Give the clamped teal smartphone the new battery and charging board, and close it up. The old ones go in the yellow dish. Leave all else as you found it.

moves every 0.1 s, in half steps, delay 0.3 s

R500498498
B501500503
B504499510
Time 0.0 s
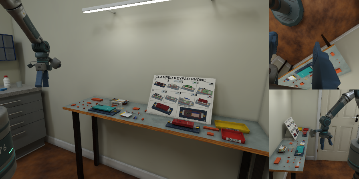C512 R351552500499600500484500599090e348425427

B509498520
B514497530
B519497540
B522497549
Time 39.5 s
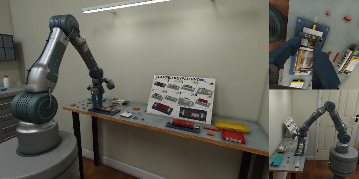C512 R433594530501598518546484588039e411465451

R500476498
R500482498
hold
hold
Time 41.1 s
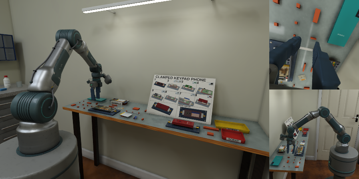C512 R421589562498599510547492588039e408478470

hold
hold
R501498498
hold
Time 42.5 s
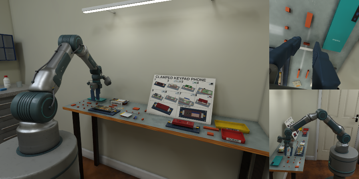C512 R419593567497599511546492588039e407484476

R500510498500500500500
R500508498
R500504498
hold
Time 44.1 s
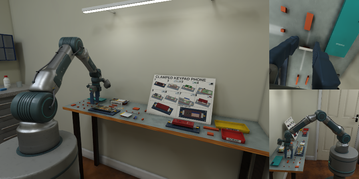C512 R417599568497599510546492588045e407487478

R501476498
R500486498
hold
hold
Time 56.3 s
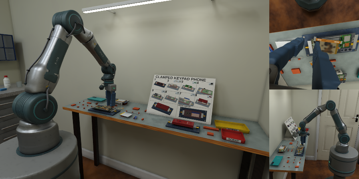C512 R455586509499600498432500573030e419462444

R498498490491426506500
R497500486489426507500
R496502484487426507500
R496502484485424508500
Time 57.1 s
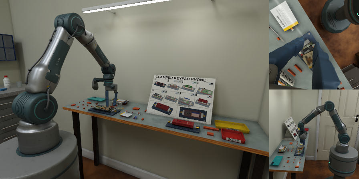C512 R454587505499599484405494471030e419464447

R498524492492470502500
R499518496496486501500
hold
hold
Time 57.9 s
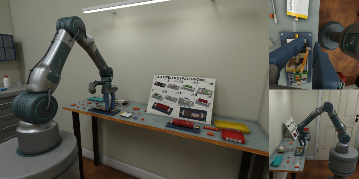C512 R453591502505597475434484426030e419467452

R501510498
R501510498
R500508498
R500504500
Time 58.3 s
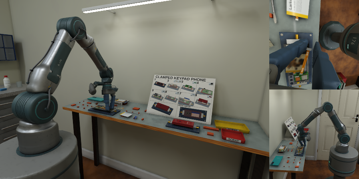C512 R453593502505597475434484426020e419467452

R500500502
hold
R500498500
hold
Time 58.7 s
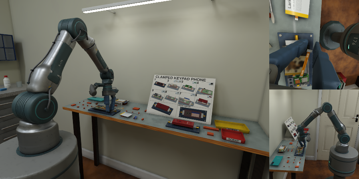C512 R454595502504597475434484426020e420468453

hold
R500498498500500500496
hold
R500498498500500500492
hold
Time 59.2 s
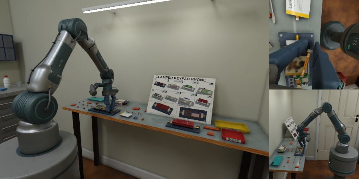C512 R454595502504597475434484426020e420468454

hold
hold
R500492498
R500484498
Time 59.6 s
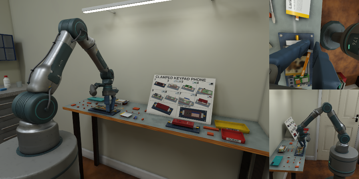C512 R454595502504597475434484426015e420468454

R500468498
R500460500
R500470498
R500488498
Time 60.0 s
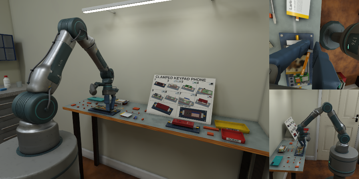C512 R454593502504597475434484426014e420468453

hold
hold
R539498501500496500500
R583500502500490500500
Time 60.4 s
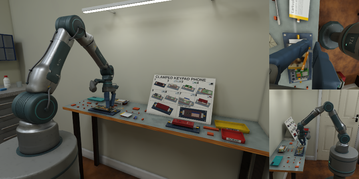C512 R454589502504597475434484426014e419466450

R604500504500488500500
R601500502500486500500
R599498503501486498500
R601500502501486498500
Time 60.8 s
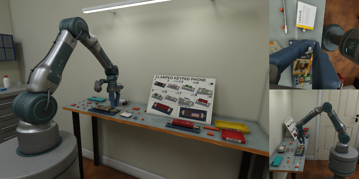C512 R465589503505597475438484423014e423468451

R601500502500486498500
R599500503500486498500
R596502504501488498500
R587508503501490498500
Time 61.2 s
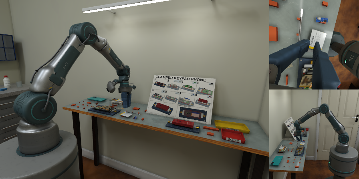C512 R484589503507597477445484418014e433473453

R558522502500492498500
R527532502
R506522501
hold
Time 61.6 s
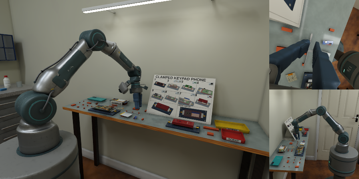C512 R507591504509597478453484413014e443480456

hold
hold
hold
hold
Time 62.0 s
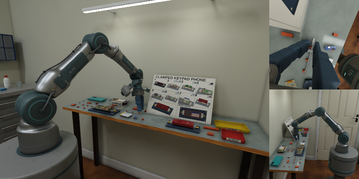C512 R509595504510597477454484413014e446484457

R496498499
hold
hold
R498496500
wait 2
R499508494500498500500
R500520492
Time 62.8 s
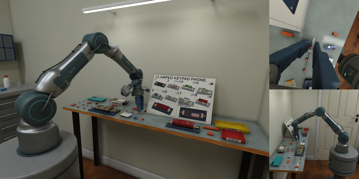C512 R508595504510597477454484413014e446484457

R501520494
R499514496
R498510499
R498510499
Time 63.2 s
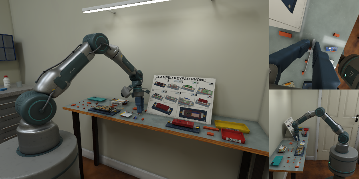C512 R509598503510597477455484412014e447484458

hold
hold
R498502499
R498500499
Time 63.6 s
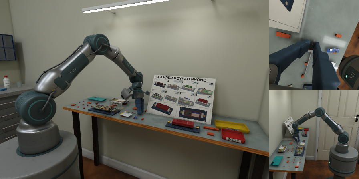C512 R509600503510597478454485412014e448485458

hold
hold
R498500499500500500506
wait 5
R498492499
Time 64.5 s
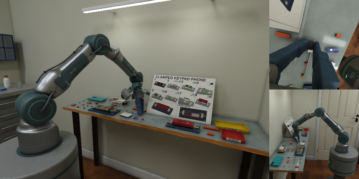C512 R509601503510597477455484412020e448486458

R498484499
R497476497
R498472499
R498476499
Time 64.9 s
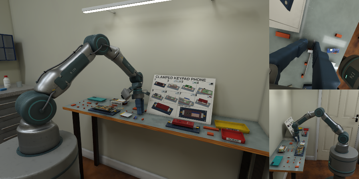C512 R509600503510597477455484412020e448485458

R498486499
hold
hold
R469482499501504498495
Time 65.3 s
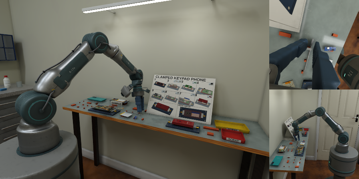C512 R509596503510597478455485412020e446483457

R438468499501508498500
R411468499503510497500
R403482497504512499500
R397490498504514499500
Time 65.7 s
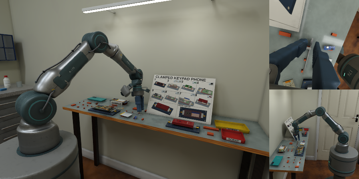C512 R508595503510597477454484412021e445482456

R396492496502514500500
R396492496502514500500
R396490496504514499500
R397490498504514499500
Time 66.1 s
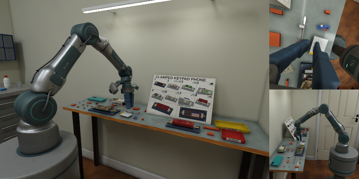C512 R487590503510597479446488417015e433472452

R401494499504514499500
R423508498502510501500
R452520497500506502500
R479516499
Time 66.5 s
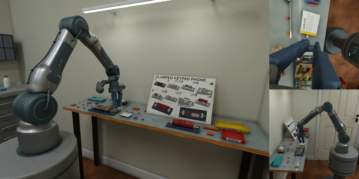C512 R465589502510598480437491423015e422466449

R494506499
hold
R500498498
hold
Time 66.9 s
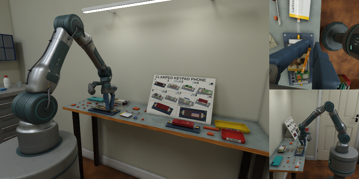C512 R454592502509598480433491426015e418465449

hold
hold
R501498498
hold
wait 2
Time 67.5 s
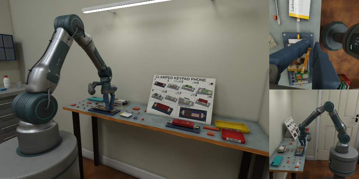C512 R454592502509598480434491426015e418465449

R500510500502502500500
R500522500
R500522498
R500514498
R502506500
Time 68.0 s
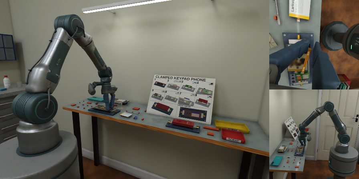C512 R454593502509598481433491426015e418465450

R502502501
R502502501
hold
hold
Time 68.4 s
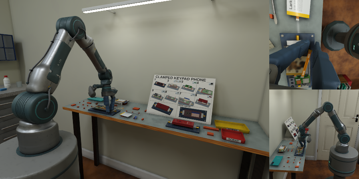C512 R454596502509598481433492426015e419467452

R500502500500500500494
hold
hold
hold
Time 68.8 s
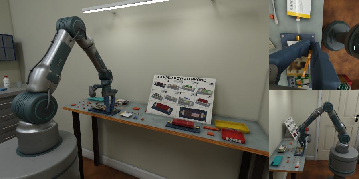C512 R454596503509598481433492426014e419467452

R497498497
hold
hold
hold
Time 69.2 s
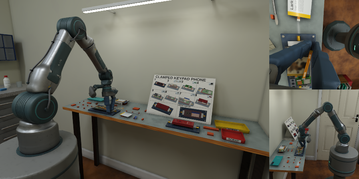C512 R455597503509598481433492426010e419467452

R500492498
R500484498
R500472498
R500466500
R500474500
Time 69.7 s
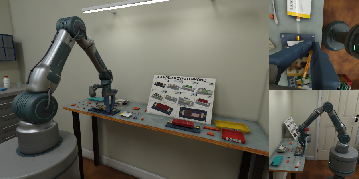C512 R454596503509598481433492426010e419467452

R500490498
hold
hold
R475498506500526500500
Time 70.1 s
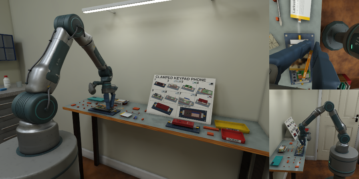C512 R454591503509598481433492426010e418465449

R448498515500550502500
R435496520501558504500
R437496519501558504500
R436498518501558504500
R437498519501558504500
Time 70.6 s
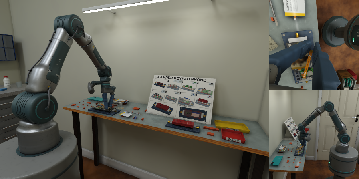C512 R449591504505598480421491440010e417465450

R437498519503558503500
R437498519503558503500
R439496519501558504500
R439496519501558506500
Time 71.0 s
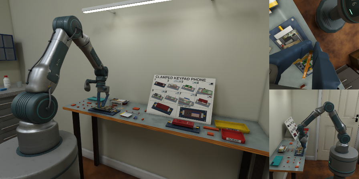C512 R436591509494598480403489478010e414466452

R441500520503556505500
R445506518503552503500
R462520511500536502500
R481530505500518502500
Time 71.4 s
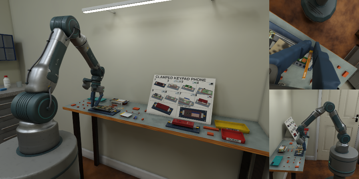C512 R422590513484598486403487521010e411465452

R492524502502506501500
hold
hold
R501496498500500500500
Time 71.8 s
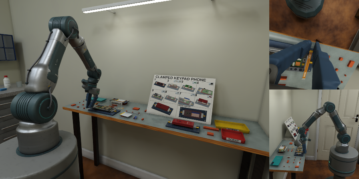C512 R414595516479597491412486546010e410466454

hold
hold
R500504500
R500510500501500498500
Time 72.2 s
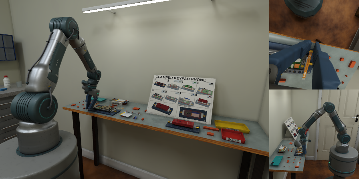C512 R414596516479597492413485547010e410466455

R500512500
R500510498500500498500
hold
hold
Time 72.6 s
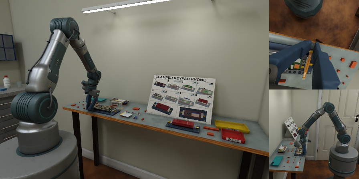C512 R414597517480598492413486547010e410467455

hold
R501498498500500500506
hold
hold
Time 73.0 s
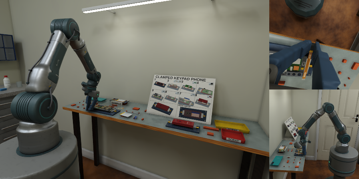C512 R414599517480598492413486547010e410468456

hold
hold
hold
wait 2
R500492500
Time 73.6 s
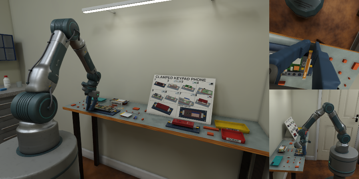C512 R414599517480598492413487547012e410468456

R498482500
R498474499
R498468499
R500472498
hold
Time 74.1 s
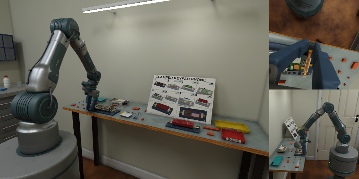C512 R414597517480598492413487547016e409467456

hold
hold
hold
R515482501504478499540
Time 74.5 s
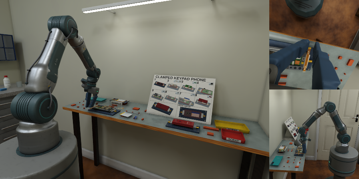C512 R413593517480598492413486547016e409465453

R531472501506456499540
R544478502506440499540
R548492505505432497540
R551498506507426496529
